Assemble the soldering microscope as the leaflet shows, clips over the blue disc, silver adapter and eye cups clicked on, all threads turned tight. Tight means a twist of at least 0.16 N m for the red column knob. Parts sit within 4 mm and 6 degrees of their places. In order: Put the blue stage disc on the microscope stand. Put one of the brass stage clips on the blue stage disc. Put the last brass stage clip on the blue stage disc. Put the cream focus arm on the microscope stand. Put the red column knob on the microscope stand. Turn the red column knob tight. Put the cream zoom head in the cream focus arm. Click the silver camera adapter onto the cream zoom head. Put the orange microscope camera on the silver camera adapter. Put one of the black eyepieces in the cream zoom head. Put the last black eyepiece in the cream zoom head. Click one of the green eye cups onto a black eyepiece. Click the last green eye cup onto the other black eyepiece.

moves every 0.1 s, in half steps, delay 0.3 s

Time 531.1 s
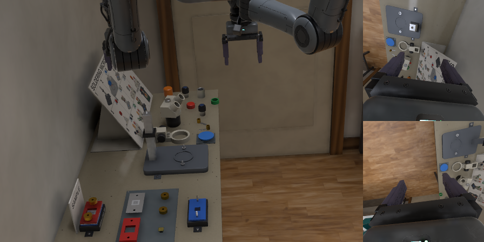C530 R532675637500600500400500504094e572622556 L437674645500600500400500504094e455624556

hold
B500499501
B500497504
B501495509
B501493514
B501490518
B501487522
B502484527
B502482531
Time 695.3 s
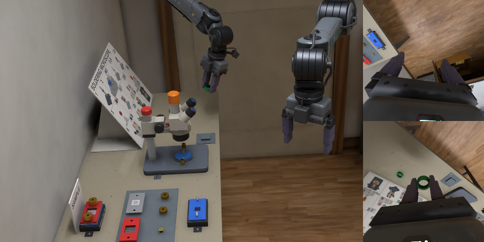C530 R503728699472596501565520427031e456618725 L561684524500600500580500440094e595634607

R486438410501500523500
R486446410501500523500
R483454403501500523500
R482468401501502523500
R483480399501502523500
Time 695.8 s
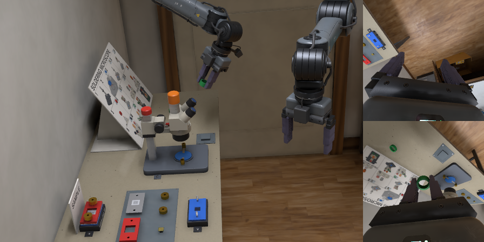C530 R498709673451587502559534427031e453620700 L560684523500600500580500440094e595634607

R485494407501500519500
R488502418500498516500
R492506441500498512500
R496504459500500509500
R496502477
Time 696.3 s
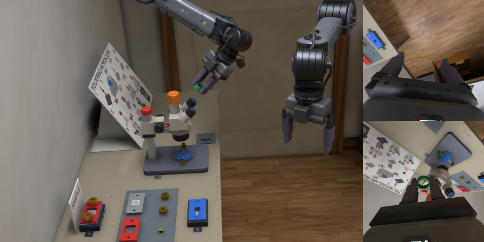C530 R494701646434575503550547427031e460622683 L561684523500600500580500440094e595634607

R497502489501500503500
R497502496
hold
hold
hold
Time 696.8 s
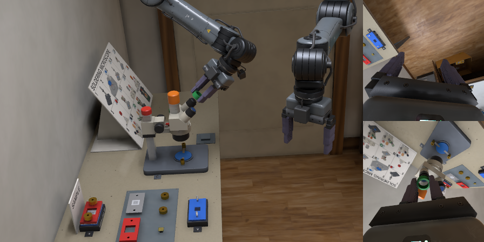C530 R492702636428570503546551427031e465624677 L560684523500600500580500440094e595634607

R498504499
R496506500
R493508501
R493508501
R493508501
R493508501
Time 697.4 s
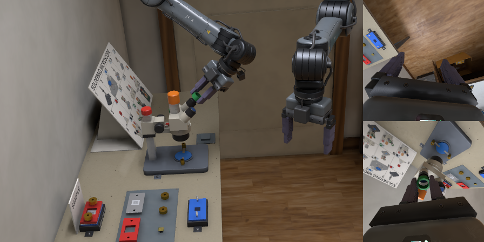C530 R492703636428570503546551427031e466624677 L561684523500600500580500440094e595634607

R493508501
R493506501498500499500
R493506501
R491506500
R490508501
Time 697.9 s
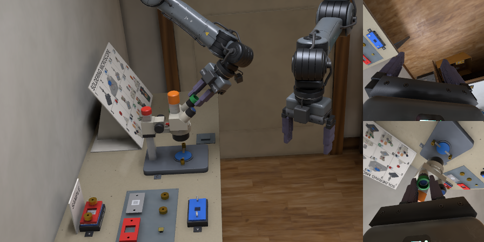C530 R490705636428570503546551427031e465624679 L560684523500600500580500440094e595634607

R500500500
hold
hold
hold
hold
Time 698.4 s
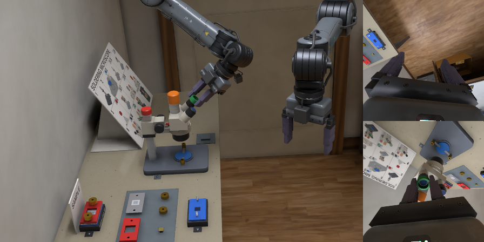C530 R490705636429570503547550427031e465624679 L560684523500600500580500440094e595634607

hold
R493502501
R487504502503500499500
R482506504
R479510504
R475512504
R472512505
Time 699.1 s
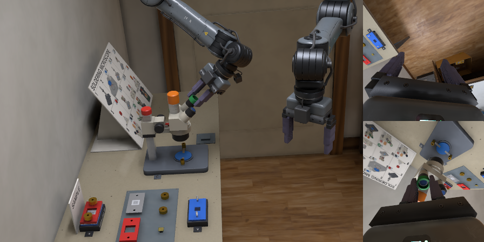C530 R489705636429570503547550428031e465624679 L561684523500600500580500440094e595634607

R470514504
R468514505
hold
hold
hold
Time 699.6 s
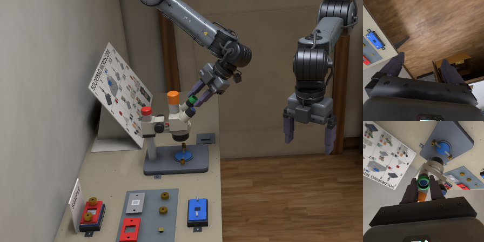C530 R489705636429571503547550428031e464624680 L561684523500600500580500440094e595634607

R475510504
R483508502
R490504501
R497500501
R500498500
R503496499
hold
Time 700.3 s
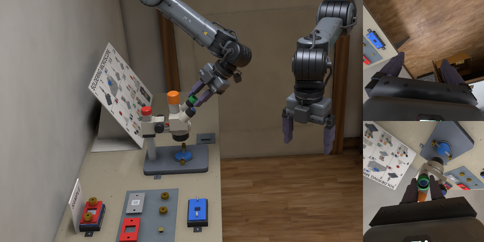C530 R489705636429571503547550428031e464624680 L561684523500600500580500440094e595634607

hold
hold
R497502501
R496504500
R497504501499500502500
hold
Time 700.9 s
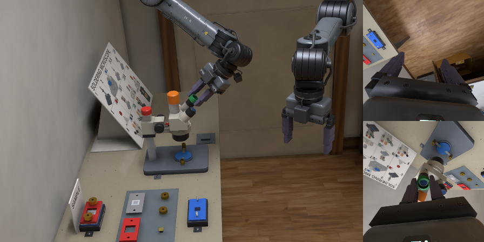C530 R489705636429570503547551428031e465624679 L560684523500600500580500440094e595634607

hold
hold
R497500501500500500510
hold
hold
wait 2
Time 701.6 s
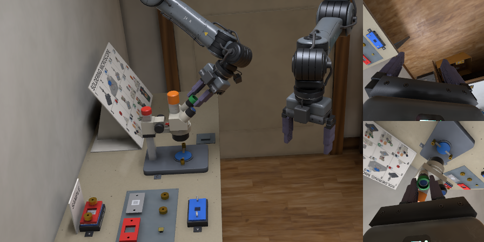C530 R489705636429570503547551427031e465624679 L561684523500600500580500440094e595634607

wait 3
R528476511499500497506
R554452530499500493500
R549462559499500486500
R525486587499500481500
R504508600501500478500
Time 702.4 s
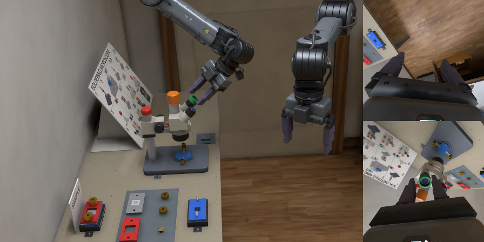C530 R493702638430571503547550427041e464624679 L560684523500600500580500440094e595634607

R491526598499500477500
R476544589499500477500
R467556580499500477500
R463560575499500477500
R462560573498500478500
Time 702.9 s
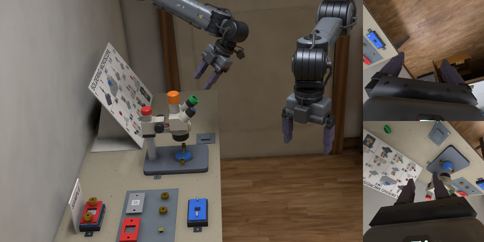C530 R496702661445583502556539427047e454620691 L560684523500600500580500440094e595634607

R460560572498500478500
R457562572498498478500
R456560576498498478500
R457560574498500478500e503462565
R459560573498500478500
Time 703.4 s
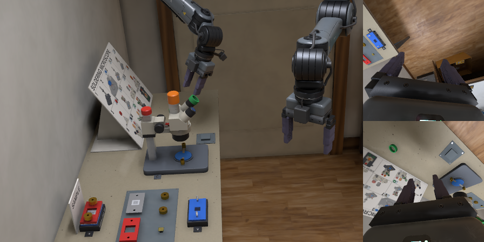C530 R486719682463593502563526427047e453616726 L561684523500600500580500440094e595634607

R462558573499500477500
R463558575499500477500
R462556573498500478500
R465552563499500481500
R471544552501500482500
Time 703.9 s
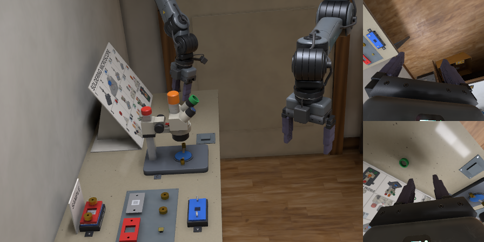C530 R474735702483599500567512427047e455607744 L560684524500600500580500440094e595634607

R479534538499500486500
R484522528499500490500
R493512517
R496506507
R498504503
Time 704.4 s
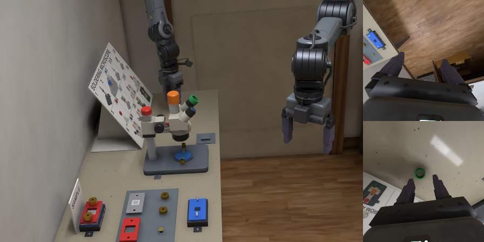C530 R466747716498600500568501427047e455607744 L560684523500600500580500440094e595634607

hold
hold
hold
R499518497
R499536497
R501540498
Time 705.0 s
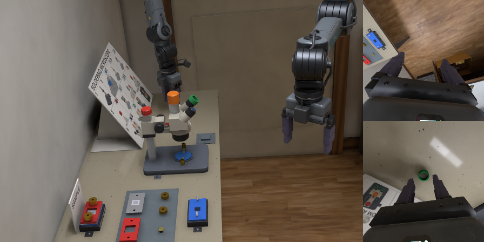C530 R465749719500600500568500427047e455607744 L560684523500600500580500440094e595634607

R502534501
R499526502
R500518500
R500510500
R500504500
